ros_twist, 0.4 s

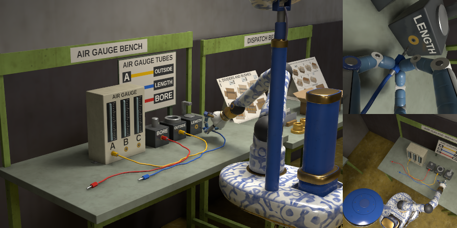R 624 -312 910, 80 -6 -59, 24 -88 42, 11, tips 0 -18 133, 7 4 132, -13 8 133. Base. Camera -986 1685 1671, 66 -71 -26, -73 -68 0

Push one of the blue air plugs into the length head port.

twist: {linear: {x: 0.037, y: 0.002, z: -0.001}, angular: {x: 0.01, y: -0.05, z: 0.00}}
gripper: {position: 0.000}
thumb: {thumb_x: 0.000, thumb_y: 0.000, thumb_z: 0.000}
index: {index_x: 0.000, index_y: 0.000, index_z: 0.000}
middle: {middle_x: 0.000, middle_y: 0.000, middle_z: 0.000}
cmd_vel: {linear: {x: 0.000, y: 0.000}, angular: {z: 0.000}}
